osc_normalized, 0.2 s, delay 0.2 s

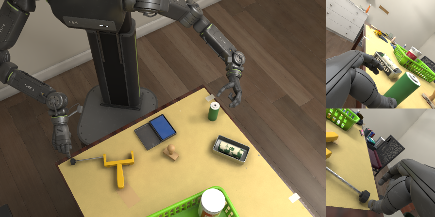R 513 -33 814, 31 14 -94, 91 23 34, 21, tips 12 16 104, 12 62 105, 6 36 62, -8 34 56, -18 33 50. L 190 552 819, 77 -60 -23, -62 -79 0, 58, tips 13 -4 104, 20 -74 105, 5 -75 105, -8 -34 55, -18 -33 50. Base. Camera 1068 397 2107, -52 -6 -85, -14 99 1

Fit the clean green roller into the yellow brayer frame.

[0.000, 0.000, 0.000, 0.000, 0.000, 0.000, 0.49, 0.000, 0.000, 0.000, 0.000, 0.000, 0.000, 0.000, 0.000, 0.000, 0.000, 0.000, 0.000, 0.000, 0.000, 0.000, 0.088, -0.068, -0.025, 0.000, 0.000, 0.000, -0.44, 0.000, 0.000, 0.000, 0.000, 0.000, 0.000, 0.000, 0.000, 0.000, 0.000, 0.000, 0.000, 0.000, 0.000, 0.000, 0.000, 0.000, 0.000]
